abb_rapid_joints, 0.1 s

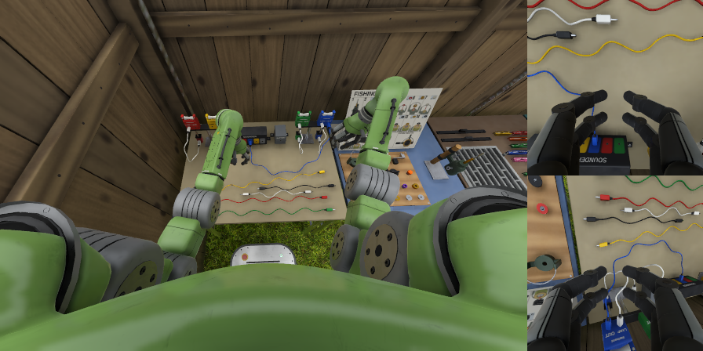R joints 24 8 67 31 73 -144 -52, 540 -332 208, 1 27 -96, -1 96 27, 21, tips 18 -19 147, 18 18 147, -18 19 147, -18 -19 146. L joints -12 -3 64 35 39 -117 -39, 537 98 103, 1 0 -100, 0 100 0, 22, tips 18 19 146, 18 -19 147, -18 -19 147, -18 19 146. Torso joints 790. Base. Camera 93 -3 817, 45 -2 -89, -4 -100 0
T_ROB_R: MoveAbsJ [23.8,8.5,66.8,30.5,72.8,-144.3,-52.0], vmax, fine, tool0;
T_ROB_R: g_MoveTo 21.3;
T_ROB_R: Set_thumb [18.3,-18.9,146.8];
T_ROB_R: Set_index [18.4,18.4,146.6];
T_ROB_R: Set_middle [-18.4,19.0,146.7];
T_ROB_R: Set_ring [-18.4,-19.0,146.5];
T_ROB_L: MoveAbsJ [-12.3,-2.7,63.7,34.9,39.1,-117.0,-38.5], vmax, fine, tool0;
T_ROB_L: g_MoveTo 21.9;
T_ROB_L: Set_thumb [18.2,19.0,146.4];
T_ROB_L: Set_index [18.4,-19.0,146.8];
T_ROB_L: Set_middle [-18.4,-18.9,146.7];
T_ROB_L: Set_ring [-18.4,19.2,146.4];
Set_torso [790.4];
Set_base [0.0,0.0,0.0];

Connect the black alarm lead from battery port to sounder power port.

T_ROB_R: MoveAbsJ [23.2,12.6,62.3,29.5,71.1,-142.5,-53.1], vmax, fine, tool0;
T_ROB_R: g_MoveTo 21.8;
T_ROB_R: Set_thumb [18.3,-19.1,146.9];
T_ROB_R: Set_index [18.4,18.8,146.7];
T_ROB_R: Set_middle [-18.4,19.4,146.8];
T_ROB_R: Set_ring [-18.4,-19.2,147.1];
T_ROB_L: MoveAbsJ [-12.0,1.5,60.3,32.6,38.4,-115.6,-39.5], vmax, fine, tool0;
T_ROB_L: g_MoveTo 22.0;
T_ROB_L: Set_index [18.4,-19.1,146.8];
T_ROB_L: Set_middle [-18.4,-19.0,146.6];
T_ROB_L: Set_ring [-18.4,19.3,146.3];
Set_base [-18.0,1.4,0.0];
